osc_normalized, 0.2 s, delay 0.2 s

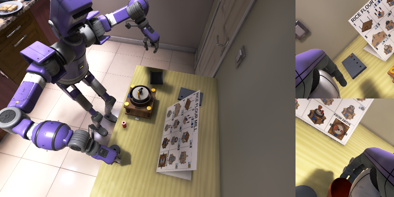R 571 -368 947, 0 0 -100, 98 18 0, 46, tips 15 15 124, 24 77 125, 6 76 125, -10 42 57. L 459 215 1164, -2 1 -100, -100 -5 2, 21, tips 15 -22 124, 15 -71 125, 6 -44 74, -10 -40 66. Base. Camera 816 -452 1786, -27 48 -83, 86 50 1

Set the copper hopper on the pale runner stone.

[-0.015, 0.096, 0.270, 0.029, 0.012, 0.034, 0.34, 0.000, 0.000, 0.000, 0.000, 0.000, 0.000, 0.000, 0.000, 0.000, 0.000, 0.000, 0.000, 0.000, 0.000, 0.000, 0.000, 0.000, 0.000, 0.57, 0.000, 0.000, 0.000, 0.000, 0.000, 0.000, 0.000, 0.000, 0.000, 0.000, 0.000, 0.000, 0.000, 0.000, 0.000]
